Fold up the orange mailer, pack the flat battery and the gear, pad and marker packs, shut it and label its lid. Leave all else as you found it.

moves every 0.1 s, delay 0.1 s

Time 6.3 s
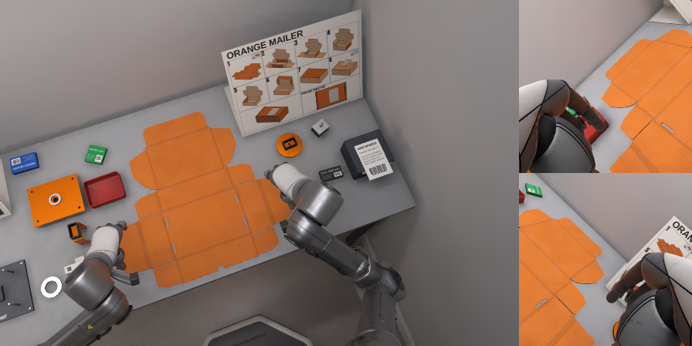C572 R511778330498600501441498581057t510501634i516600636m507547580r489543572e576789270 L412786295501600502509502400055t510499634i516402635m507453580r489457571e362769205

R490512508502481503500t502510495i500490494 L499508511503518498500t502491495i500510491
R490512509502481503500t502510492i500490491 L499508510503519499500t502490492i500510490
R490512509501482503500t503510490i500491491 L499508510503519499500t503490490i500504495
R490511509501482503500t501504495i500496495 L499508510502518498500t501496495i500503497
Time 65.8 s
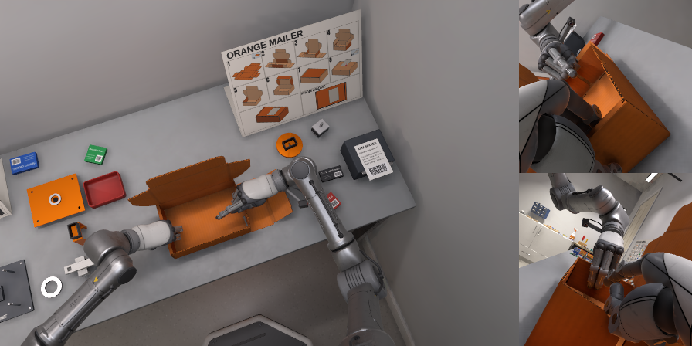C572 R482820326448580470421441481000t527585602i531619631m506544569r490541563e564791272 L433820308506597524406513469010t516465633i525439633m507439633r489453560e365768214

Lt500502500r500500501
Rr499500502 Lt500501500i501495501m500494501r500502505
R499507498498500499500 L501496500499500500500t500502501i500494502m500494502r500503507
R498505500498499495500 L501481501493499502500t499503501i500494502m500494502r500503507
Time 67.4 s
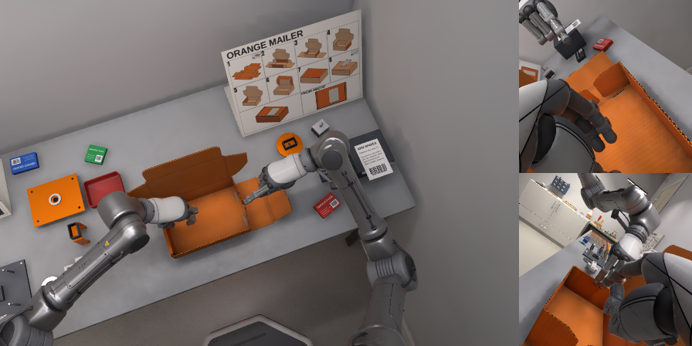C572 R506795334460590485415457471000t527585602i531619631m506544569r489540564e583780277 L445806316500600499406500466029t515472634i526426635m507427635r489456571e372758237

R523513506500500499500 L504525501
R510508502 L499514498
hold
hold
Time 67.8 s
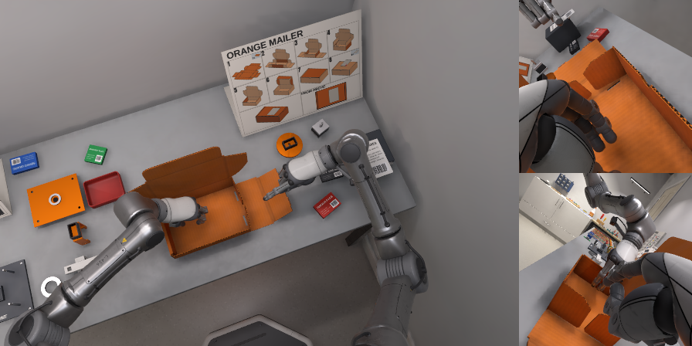C572 R517801338460590485415457470000t527585602i531619631m506544569r489540564e587779276 L449817318500600499406500466029t515472634i526426635m507427635r489456571e377763238

R500499499
hold
hold
R499499498 L498500498
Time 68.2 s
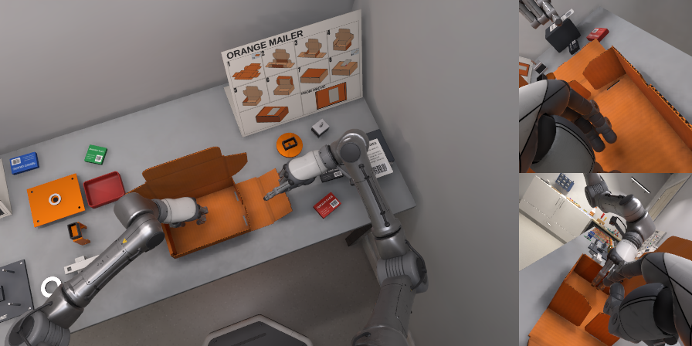C572 R517801338460591486415458470000t527585602i531619631m506544569r489540564e587779276 L449817318500600500406500466029t515472634i526426635m507427635r489456571e377763238

R499498497
hold
hold
hold
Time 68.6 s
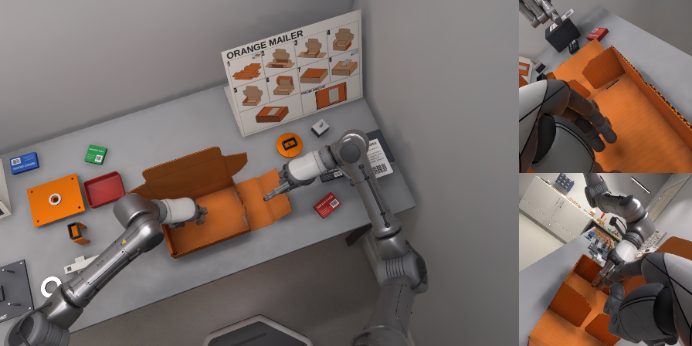C572 R517800338460591486415458470000t527585602i531619631m506544569r489540564e587779276 L448817317500600500406500466029t515472634i526426635m507427635r489456571e377763238

R499499499t499498503m500500501
R499499499t496484517i498498502m500497513r500501500
Rt489451533i496496503m500513546r500501503
Rt485423530i495494503m501549563r501502505
Rt487428515m501562550r500502506
Rt492449499m501551521r500502505
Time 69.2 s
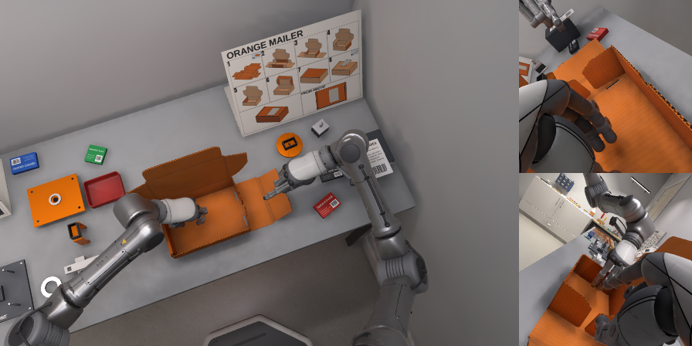C572 R517800338460591486415458470049t514526637i527614634m506569627r489542567e587779276 L448817317500600500406500466029t515472634i526426635m507427635r489456571e377763238

Rt496475495m500528502
Rm500514500
hold
hold
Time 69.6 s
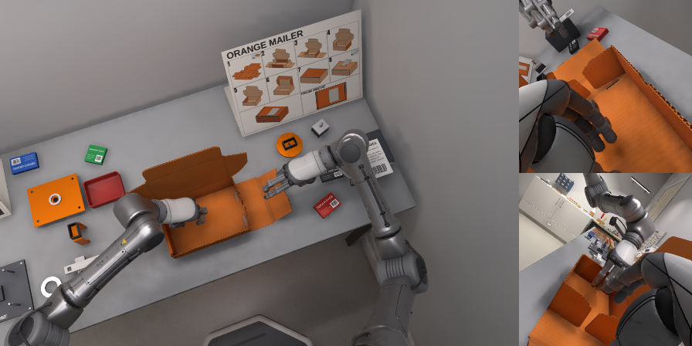C572 R517800338460591486415458470104t509491633i526613635m507609635r489543571e587779276 L448817317500600500406500466029t515472634i526426635m507427635r489456571e377763238

L499501498
L499512498500499500500
R499501499t501505501i500495501m500498500 L499524497500498500500
R499512499t501508501i500492501m500495500 L499524497
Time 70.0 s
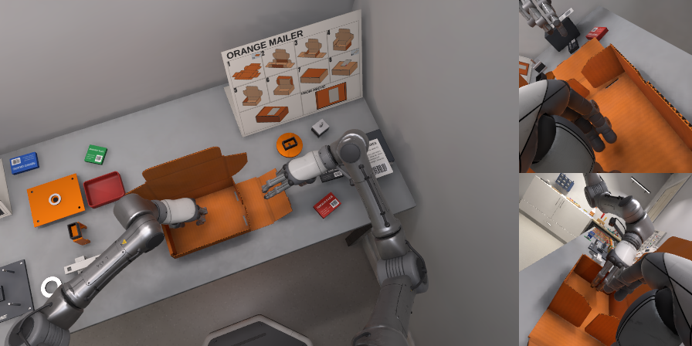C572 R517800338460591486415458470104t509490633i526613635m506612635r489543571e587779276 L448819317500600500406500466029t515472634i526426635m507427635r489456571e377764237

R499523500500499500500t501509501i500492501m500493500 L499517497
R498530500t501509500i500492500m500492500 L500508498
R497530501501499500500t502509500i500491500m500491500
R493528499t502510500i500490500m500490500
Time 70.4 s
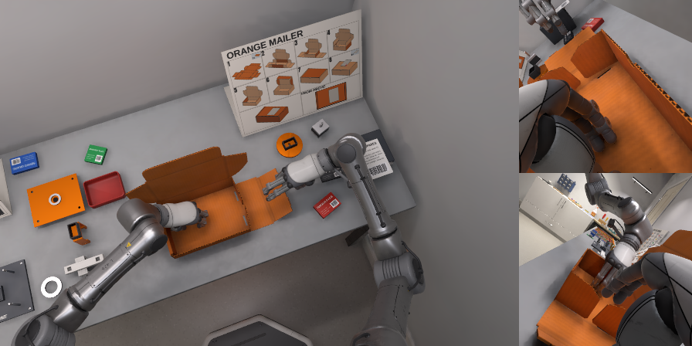C572 R517809338460590485415457469088t510500634i526603636m506605635r489543571e585780276 L448825317500600500407500464029t515472634i526427635m507427635r489456571e379767236

R488523496500499499500t501505500i500490500m500489500 Lt500500501i500499501m500499501
R480515492t501505500i500496500m500495500
R473506490t501504500i500497500m500495500
R470496489t500505500m500498500
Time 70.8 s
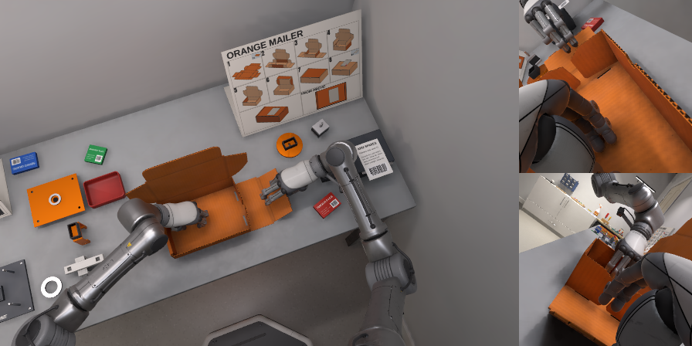C572 R512819337461591484415458468068t512508634i526591636m506593635r489543571e580783275 L448825317500600500407500464029t515473634i525427635m507427635r489456571e379767236

R470487489t501516499i499492499m500491499r500500498 Lm500498500
R474477490t502528496i499486498m500487497r500500497 L499506498
R478469490t500499500i500501500m501500500r500500501 Li500498500
R475468490t499495500
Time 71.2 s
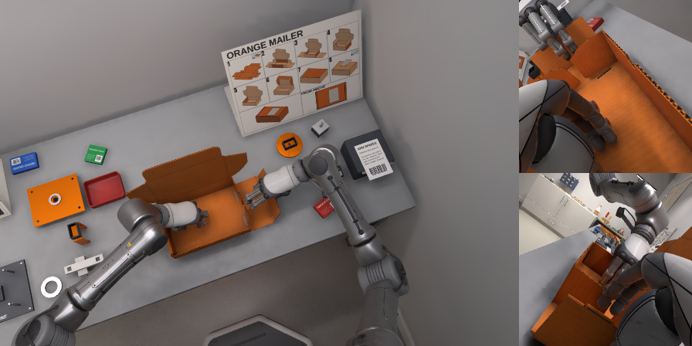C572 R500815333461591485415459468052t513516634i525583635m506584634r489544570e577785274 L448825317500600500407500464029t515472634i525428635m507426635r489456571e379767236

R469473488t499495500 Lm500501500
R466479487t500499500e482505503 Li501497501
R464484486t500502500 Lt500499500
R463491486500500501500
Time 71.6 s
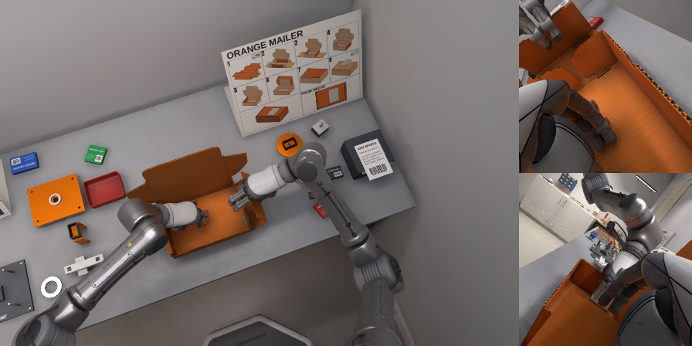C572 R489803328461591485415459468065t512508634i525589636m507589635r489543572e573786275 L448825317499600500407499464030t515473635i525427635m507426635r489456571e379767236

R464497486t501504500 Lt500499499
R471502489t501504501
R483503493i500498500m499498500 L499506498
R507496502t501506500i500496500m499496500 Lt500498500
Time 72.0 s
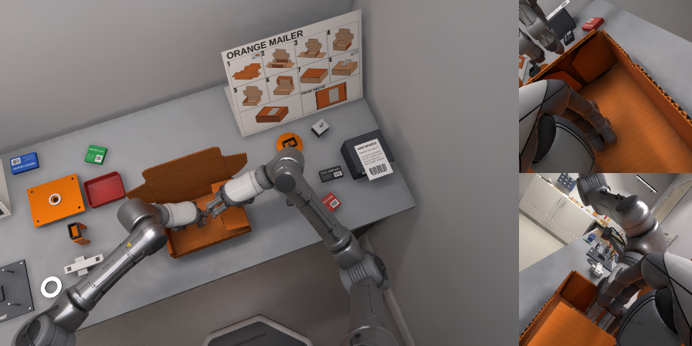C572 R475801323462591485415459467065t512508634i525590636m507589635r489543572e565788276 L448825317500600500407500464030t515473634i526427635m507427635r489456571e379767236

R531488511t501504500i500495500m500495500
R544486516500500500500t501504500i500496500m500496500
R548488517500500499500t500503500i500499500m500499500r500500499
R548491518500500498500t501512499i500495499m500495499r500500497e523487505 Lt500498500
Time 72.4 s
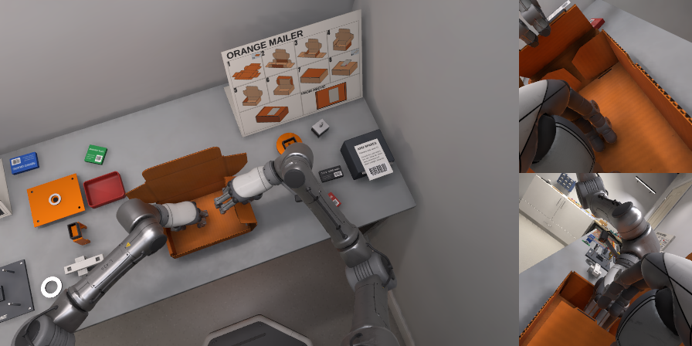C572 R484797326461591485415459467055t513514634i525585636m507585635r489543572e571786277 L448825317500600500407500464030t515473634i526426636m507427635r489456571e379767236

R548494518501500498500t501511499i500494499m500495499e521487505
R547498517501500497500t501511498i500494499m500494499r500500497e521487505
R547502517501500497500t499495501i500503501m500503501r500500502e520486505 Li500498500
R545509517501500497500e517488504
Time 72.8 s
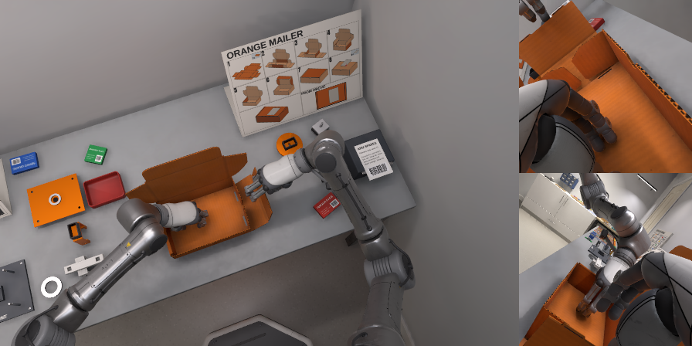C572 R504795334464592487414461467037t515526633i525579635m507580634r489543569e581780278 L448825317500600500407500464030t515473634i526426636m507427635r489456571e379767236

R543518516501500497500e513490502
R535529512501500497500i500501500e507495501
R525534508e502499500
R513524504500500498500e499501501
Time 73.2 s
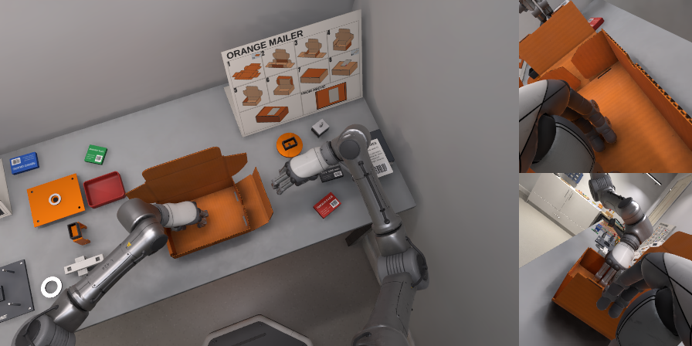C572 R523804341467594488413465467049t513519635i525583636m507584635r489543571e587777278 L448825317500600500407500464030t515473634i526426635m507427635r489456571e379766236

Lm500499500
hold
hold
R493509496500500502500
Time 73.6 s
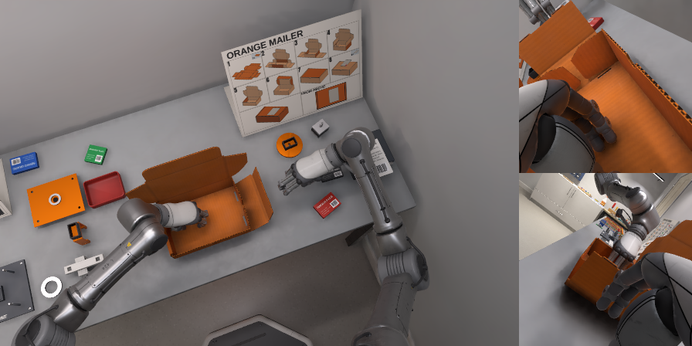C572 R525808342468594488412466467049t513518635i525583636m507584635r489543571e587777278 L448825317500600500407500464030t515472634i526426635m507426635r489456571e379767236

R485517493499500504500
R475512489497501507500 Li500499501
R469501488497500508500
R467493487497500508500
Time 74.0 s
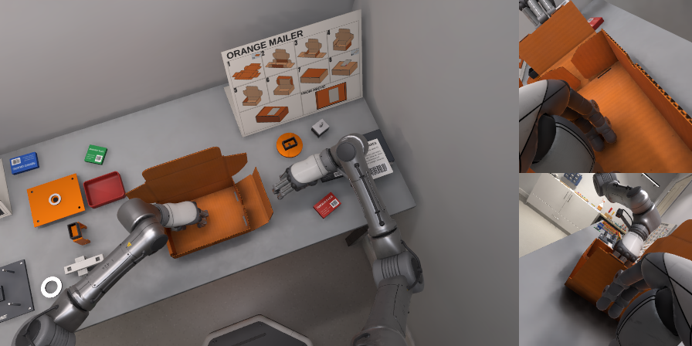C572 R519813339463592486414460468049t513518635i525583636m507584635r489543571e584781276 L448825317500600500407500464030t515473634i526426635m507426635r489456571e379767236

R466489487498500507500
R466488487498500506500 Lt500497500
R466489487498500505500
R465492487
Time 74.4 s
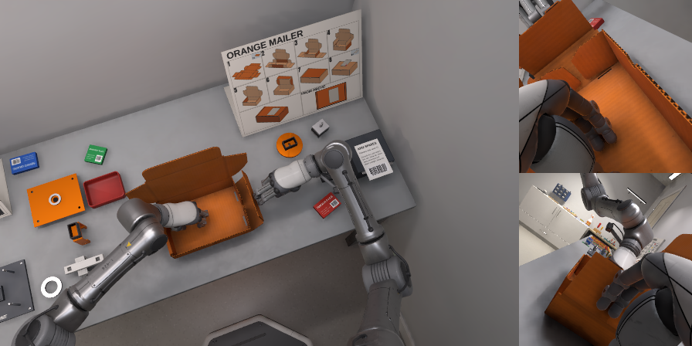C572 R505809334454587482419450469049t513518635i525583636m507584635r489543571e578785274 L448825317500600500407500464030t515473634i526427636m507426635r489456571e379767236

R464496486t500499500i500501500
R464499486502500497500t500498500i500503500m500501500
R465502486503500492500t501503500i500499500m500498500
R476505490504500489500t501507500i500494500m500495500
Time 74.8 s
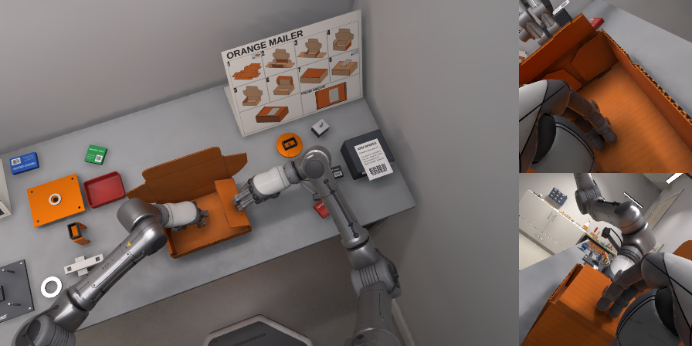C572 R490807329453587482419450469050t513518635i525583635m507583635r489543571e572788273 L448825317500600500407500464030t515473634i526426636m507426635r489456571e379767236

R487507495505500488500t501506500i500495500
R494508497505500488500t501506500i500495500m500496501
R496509497505500488500t500501500i500495500m500496501
R497509498506501490500i500495500m500496501
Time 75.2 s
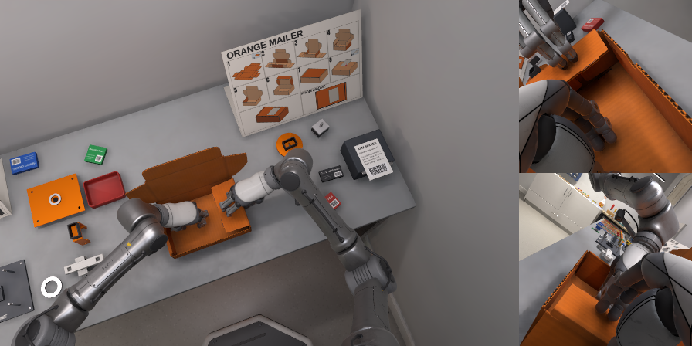C572 R484810326468594488412466467040t514523635i525578635m507578635r489543571e569788275 L448825317500600500407500464030t515472634i526426636m507426635r489456571e379767236

R498509498507501492500i500495500m500501500
R499509498507500494500i500495500
R499508498507500495500t501510498i500497499m500496498r500500499
R500507499506500496500t501511498i500499499m500494499r500500498
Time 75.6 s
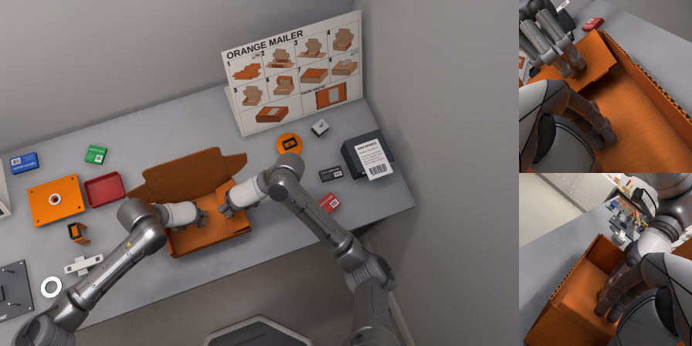C572 R483814326480598497408480465036t514522635i525572635m507577635r489543571e570787275 L448825317500600500407500464030t515472634i526426636m507426635r489456571e379767236

R501506499505500497500t501510498 Li500498500
R502506499504500498500t500509498i500498500m500497500r500500498
R501506499504500498500t500509499i500497500r500501498e499504494
R501506499504500499500t500509498i499496499m500498499r500501498
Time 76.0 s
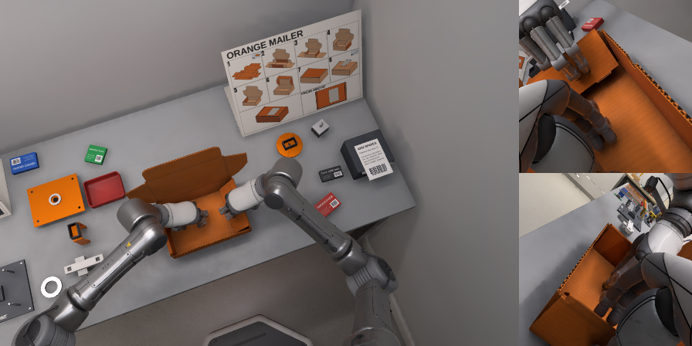C572 R484816326485599505408488464028t515527634i525571635m507571634r489543569e570788274 L448825317500600500407500464030t515472634i526426635m507426635r489456571e379767236

R501506499504500499500t500509498i499495499m500497499
R501505499503500500500t500510498i499495499m500496499r500500499 Li500499500
R501504499502500501500t499510498i500495499r500500499 Lt500498499
R501504500502500502500t499511497i500495499m500497499r500500498
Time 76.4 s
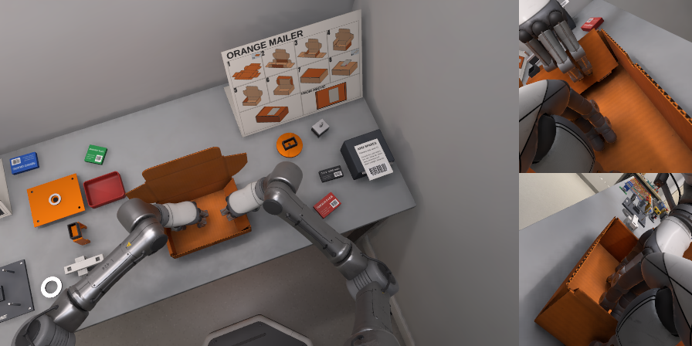C572 R485818326486599510407491463022t515531633i525569634m507568634r489544567e571789272 L448825317499600500407500464030t515472634i526426635m507426635r489456571e379766236

R502504500502500502500t499513497i500494499m500496499
R502505500502500502500t499513497i499493499m500495499
R501505500502500502500t499513497i499492498m500494498 Lt500494499i500502500m500502499r500500499
R501505499501500502500t499514496i499491498m499493498 Lt501488498i499505500m500505499r500500497
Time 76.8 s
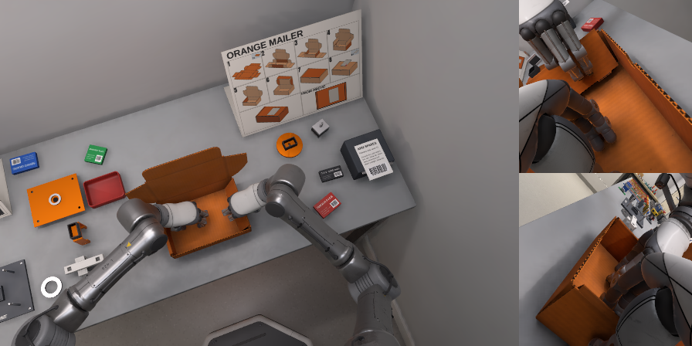C572 R485818326483598513408489463018t516533633i525568635m507567634r489544565e572790269 L448825317500600500407500465030t515472634i526426635m507426635r489456571e379767236

R501506499501499502500t499516495i499490497m499493497r500501499 Lt501483496i499507499m500507498
R502506500t499517495m499493497 Lt501486497r500500497
Rt499518495i498490497m500492497 Lt498510502i501498500m500496501r500500503
Rt498517495i498490497r500500499 Li501497501m500494502
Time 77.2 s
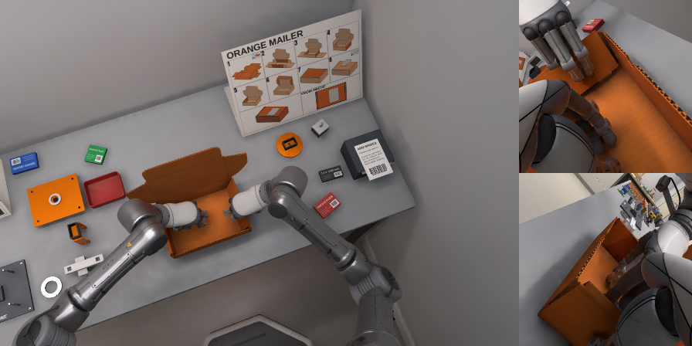C572 R486819326481597515408487462015t516535632i526566634m506565633r489545565e573790268 L449825317501600500407501464011t517458631i525428635m507432633r489456568e379767236

R501505500t498518494i498488496m500491496
R502505500500500501500t498519494m499490496r500500499 Lt498509502
R502505500t498520493i499488496m499490495 Lt499508502
Rt498520493i498487496m499489495r500500499 Lt499508502i501497501m500499501
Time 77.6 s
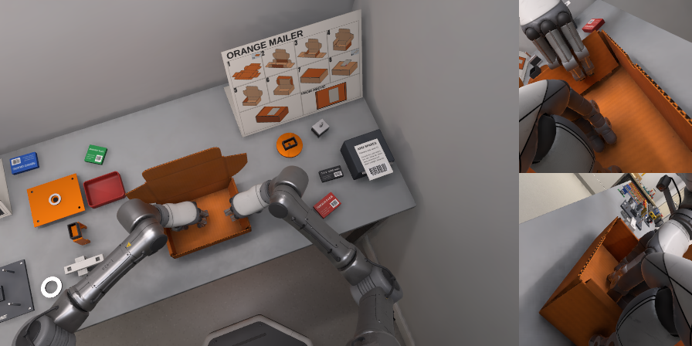C572 R486819327480597515408487462013t516537632i525566634m507565633r489545564e573790268 L448825317501600500407501464024t516468633i525427635m507427635r489456572e379767236

R501505500t498521493i498486496m500488495 Lt498509501
R502505500500500499500t498521492m500487494 Lt498510501m500499500
R502505500500501498500t498522492i498486495r500501499 Lt498510501m500499500
R502505500500501498500t497522491i498486494m499487493 Lt498509501i500497501
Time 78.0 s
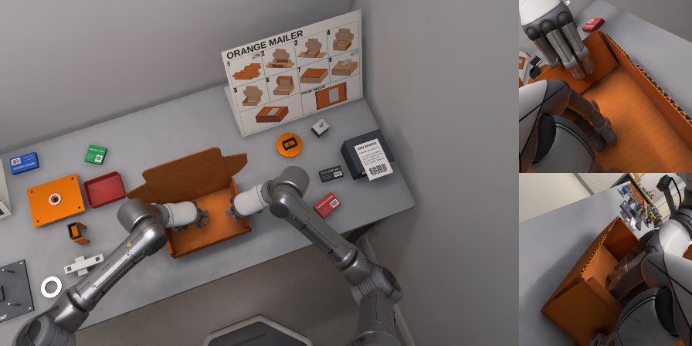C572 R486820327480597515408487462009t517539632i525564634m507564633r489545563e574790268 L448825317500600500407500464027t515470634i526427635m507427635r489456572e379767236

R503505500500501498500t497522491i497486494m498486493
R503506500500500499500t497523491r500500499
R502507500500499501500t497523490i497485494m498485492 Lt499507502
R502507500499499502500t497524490i498484494m499484492
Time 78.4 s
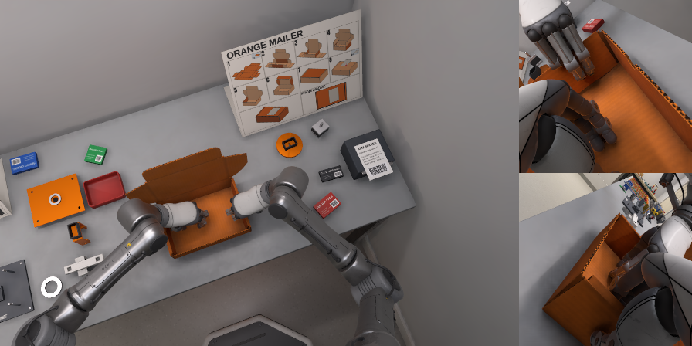C572 R487820327483597516408489463006t517541631i524563634m507562633r489546562e574790268 L448825317500600500407500464030t515473634i525427635m507426635r489456572e379767236

R503509500498500502500t497525489i498484494r500500499 Li501497501
R502510500t497526489
R502512500t503530486m498487494
R502514500t503530486
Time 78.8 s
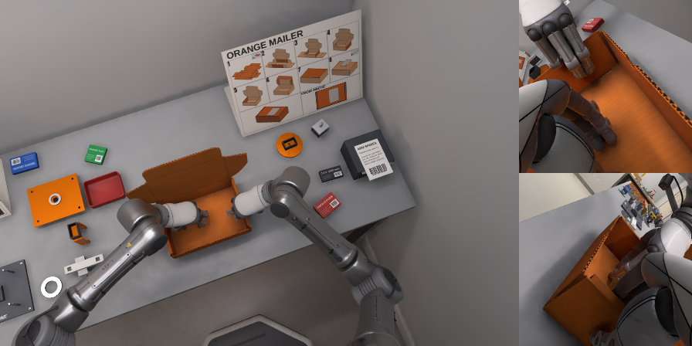C572 R487820327480597515408487462004t517541632i525561634m508561633r489547561e574790268 L448825317500600500407500464030t515473635i526426636m507426635r489456572e379767236

R503516500t503530486r500499499
R502518500t503530486 Li500497500
R502519500t503529486
Rt503529486 Lt499506500
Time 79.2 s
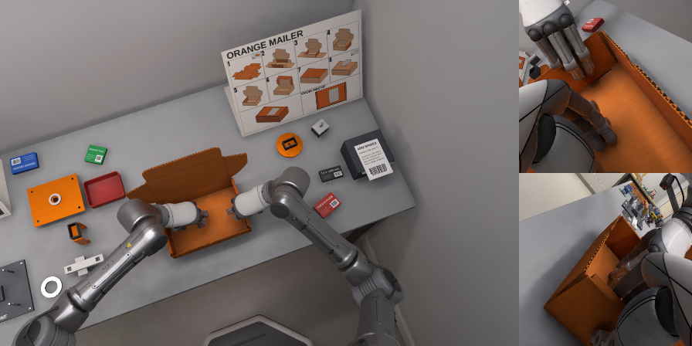C572 R487820327480597516409488462003t517541631i525560634m506560633r489548561e574790268 L448825317500600500407500464030t515473635i526426636m507426635r489456572e379767237

Rt503529486 Li500499500
Rt503529486
Rt503529486
Rt503529486
Rt503529486 Li501500500
Rt503529486 Lt499504501
Rt503529486
R502520500t503526488i498488495m500489494 Li500501500
R502522500t502522491i498490496m500492496
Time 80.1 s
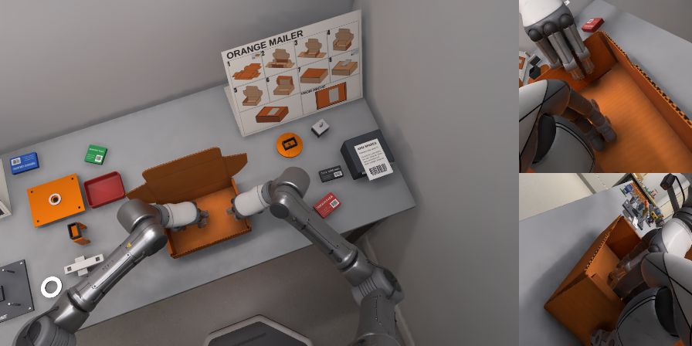C572 R487820327480597517409488461003t517541631i525560634m505560633r489548561e574790268 L448825317500600500407500464031t515473634i526425635m507426635r489456572e379767237

R502524500t501518493i499492497m500493497 Lt499504501
Rt501516495i499493498m500495498 Li500502500
R503524500t501515495i499494498
Rt501514495i499495498m500496498 Li499502500
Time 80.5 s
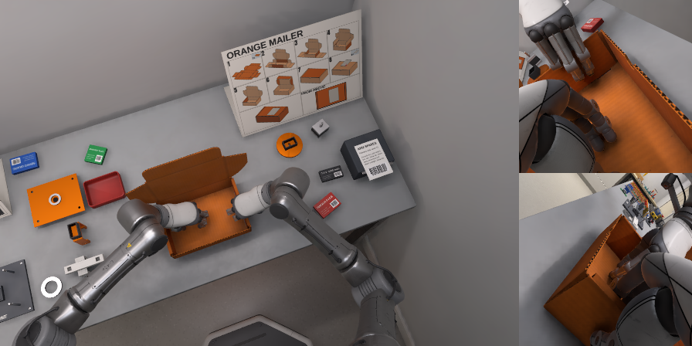C572 R487821327480596517409488461004t517540632i525560634m506560633r489548561e574790268 L448825317500600501407500464031t515473634i526425635m507426635r489456572e379767237

Rt501514496i499496499m500497499 Lt499504501
Rt501513496m500498499
Rt501513496i499497499 Lt499503501i500502500
Rt501513496
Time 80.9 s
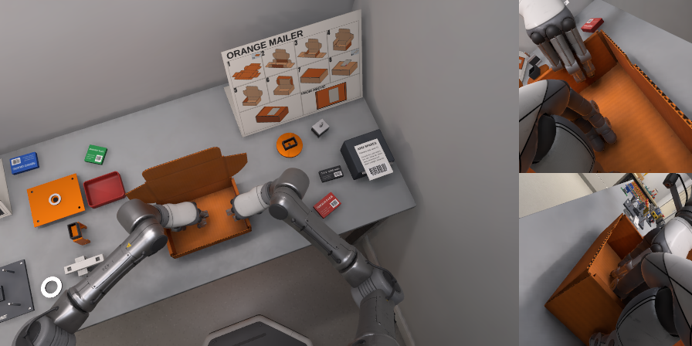C572 R486821327480596518409488461005t517538633i524560634m506560633r489548560e574790268 L448825317500600500407500464030t515472635i525426636m507426635r489456572e379767237

Rt501513496 Lt499504500
Rt501513496
Rt501513496
R504518500t501516494i500495498m500497498
R504508500t503528488i499490496m500491496r500499501
R504498500t502524490m500492496 Lt499503501
R504496500t501508498i499497499m500497499r500499500
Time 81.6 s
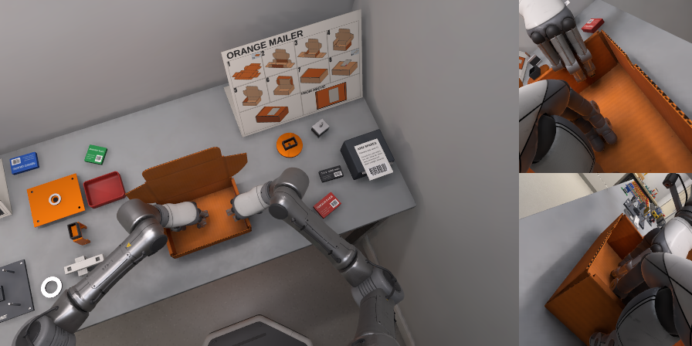C572 R487821327481597517408488461005t517539632i525560634m506560633r489548561e574790268 L448825317500600500407500464030t515473634i526428635m507426635r489456572e379767237

Rt500498500i499500499m500500499r500500499 Lt500502501i500499500
R502497499t500498500i499500499
Rt500497500i499500499m499500499
hold
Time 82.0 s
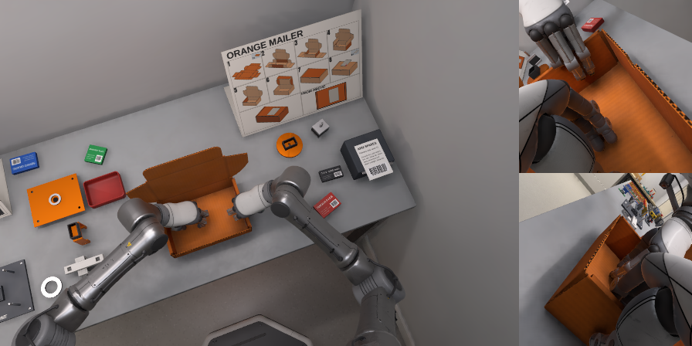C572 R487821327480597515408487462008t517538633i525562634m506562633r489547560e575790268 L448825317500600500407500464030t515473634i526427635m507426635r489456572e379767236

Rt499496500i500502500m499502499 Li499500500
Rt499496500i500503500m500503499
Ri500503500m500503499
Lt500502500i500499500
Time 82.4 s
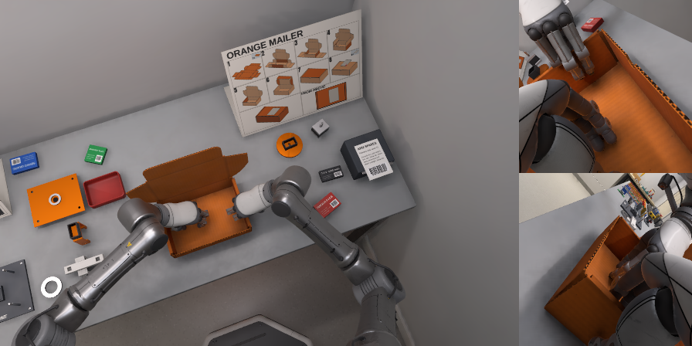C572 R488820327480597514408487463015t516534633i524565634m505565633r489548560e575790268 L448825317500600500407500465030t515473634i525427635m507426635r489456572e379767236

R499497500t500498500i500503500m500503501r500499503 L499502498
R498483500496500495500t499497501i501504501m501505502r500497506e493494515 L499484496
R497467501492501489500t499496501i501506501m501506502r501497507e488486530 L500462494
R497457501490501486500t499496501m501505502r501498507e485479538 L501447494t500499500
